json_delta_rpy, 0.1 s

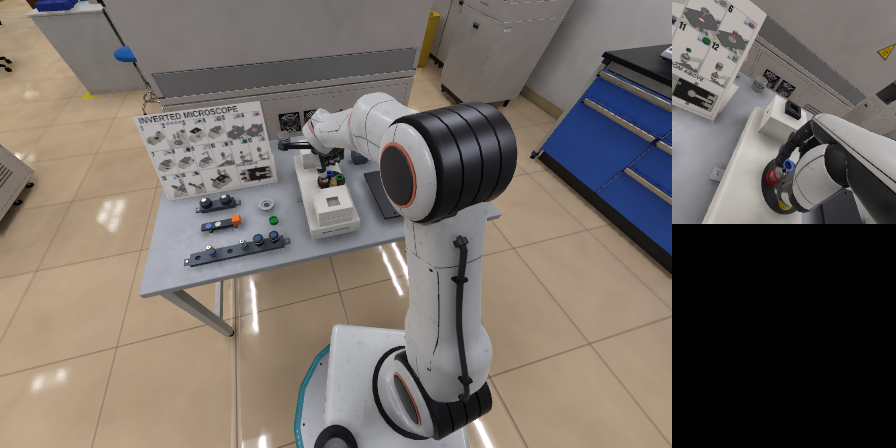R 680 268 831, 0 -1 -100, 100 8 0, 10, tips 12 44 176, 32 88 178, 10 64 99, -14 59 89, -31 58 80. Base. Camera 15 164 1434, 59 5 -80, 9 -100 0

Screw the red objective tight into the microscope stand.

{"arm": {"grip": 0.00, "thumb": {"thumb_x": 0.7, "thumb_y": 1.6, "thumb_z": 0.0}, "index": {"index_x": 0.2, "index_y": -1.7, "index_z": -0.1}}}
